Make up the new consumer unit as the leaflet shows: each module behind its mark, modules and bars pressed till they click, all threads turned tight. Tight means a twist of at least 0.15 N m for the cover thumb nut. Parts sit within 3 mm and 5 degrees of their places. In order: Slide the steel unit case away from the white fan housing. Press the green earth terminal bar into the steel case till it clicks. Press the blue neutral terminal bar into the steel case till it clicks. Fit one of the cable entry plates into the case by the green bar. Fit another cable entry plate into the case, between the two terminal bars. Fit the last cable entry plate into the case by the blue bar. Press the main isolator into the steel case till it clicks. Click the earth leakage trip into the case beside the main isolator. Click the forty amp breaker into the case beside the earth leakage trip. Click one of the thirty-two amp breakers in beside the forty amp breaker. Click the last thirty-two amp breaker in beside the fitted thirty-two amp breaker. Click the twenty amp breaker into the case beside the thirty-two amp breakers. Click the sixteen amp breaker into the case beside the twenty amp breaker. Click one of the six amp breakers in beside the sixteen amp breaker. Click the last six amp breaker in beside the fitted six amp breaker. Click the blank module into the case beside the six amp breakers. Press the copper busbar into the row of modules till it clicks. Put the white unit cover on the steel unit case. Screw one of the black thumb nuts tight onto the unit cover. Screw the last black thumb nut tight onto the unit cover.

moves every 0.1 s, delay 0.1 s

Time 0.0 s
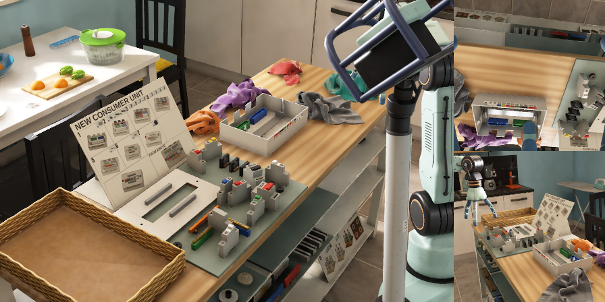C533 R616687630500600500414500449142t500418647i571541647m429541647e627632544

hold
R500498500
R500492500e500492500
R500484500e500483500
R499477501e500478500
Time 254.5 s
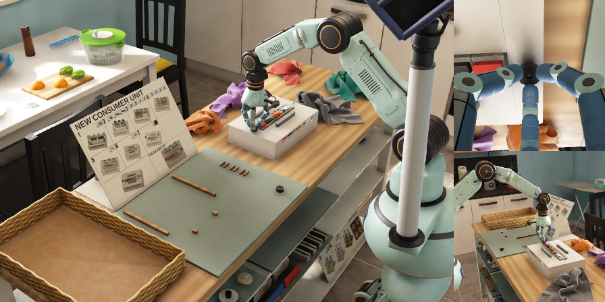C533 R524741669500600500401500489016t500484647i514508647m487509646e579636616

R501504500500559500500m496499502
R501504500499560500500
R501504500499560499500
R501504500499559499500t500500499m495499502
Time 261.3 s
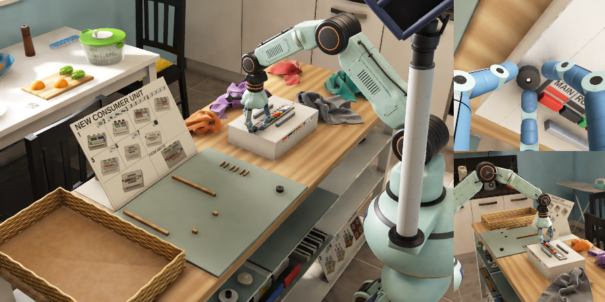C533 R524743669500600500549500587025t500480647i517510647m482510646e578638617

Rt500499500i495497500m504498500
Ri499499499m502499500
Rt500510496i489493494m510494495
Rt500520490i479488486m520489487
Rt500526486i472484479m527485480
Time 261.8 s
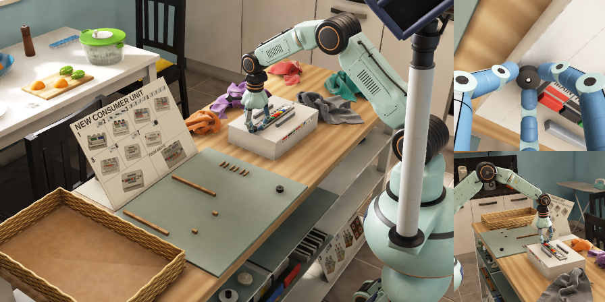C533 R524743669500600500549500587020t500481647i515508647m484509646e578638617

Rt500524487i472484480
hold
Ri473485481
Rm527485481
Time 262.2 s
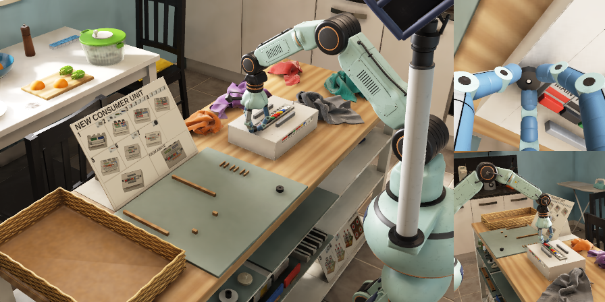C533 R524743669500600500549500587018t500482646i514508646m485509646e578638617

hold
R501499500500501500500
R501499500500509500500
R501499500500518500500
R501499500500522500500
R500499500500523500500i471488481m525482481
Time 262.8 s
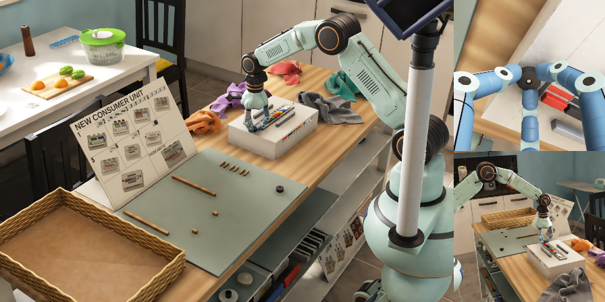C533 R524743669500600500564500577018t500483646i515506646m486510646e578638617

R500499500500523500500
R500499500500523500500t500522488i470490481m523480482
R500499500500522500500
R500499500500521500500i469491481m523479481
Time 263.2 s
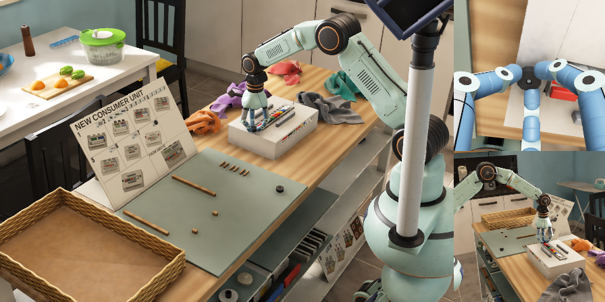C533 R524743669500600500584500554018t500483646i516505646m487511645e578638617

R500499500500517500500
R500499500500511500500i469492481m522478481
R500499500500508500500
R500500500500500500500i468493481m522477481
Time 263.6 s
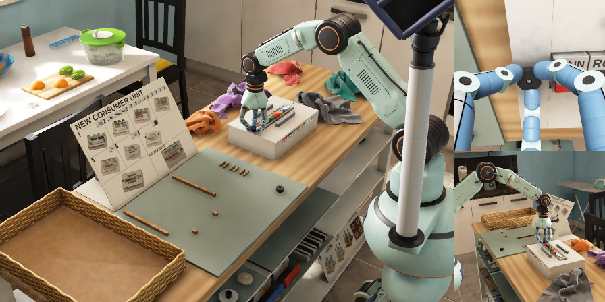C533 R524743669500600500595500530018t500483646i516505646m487511645e578638617

hold
hold
Ri468494481m522476481
hold
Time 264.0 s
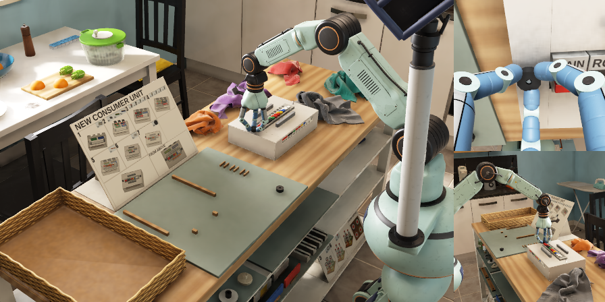C533 R524744669500600500595500532017t500483646i515506646m486511646e578638617

hold
R500500499500502500500
R500500499500505500500i468495481m522475480
R500500500500506500500
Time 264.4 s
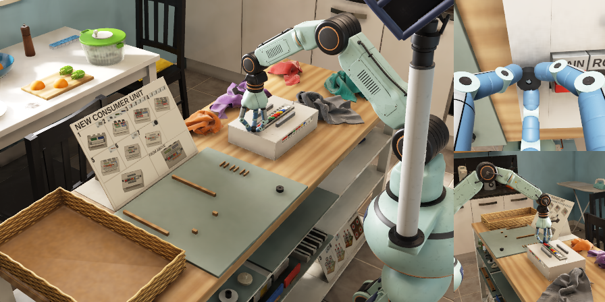C533 R524744669500600500596500529017t500483646i515506646m486511646e578638617

hold
hold
R500500499500497500500t500515493i476496488m517482487
R500500499500493500500t500505498i493499497m505494497
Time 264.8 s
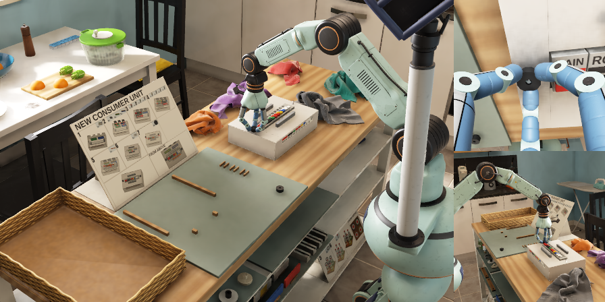C533 R524743669500600500596500529018t500483646i515507646m485510646e578638617

R500500499500490500500t500499500i501500500m499501500
R500499499500487500500t500497500i503501500m498502500
R500499500500483500500t500496500i503502500m497502500
R500498500500481500500
